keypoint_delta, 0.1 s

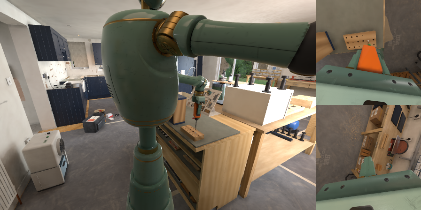R 655 102 313, 53 79 -30, 70 -61 -37, 0. L 285 352 887, 0 100 -1, 8 -1 -100, 42. Base. Camera 1431, 0 32 95, 100 1 0

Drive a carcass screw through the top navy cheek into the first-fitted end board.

R499500500 L501506500500499510501499490
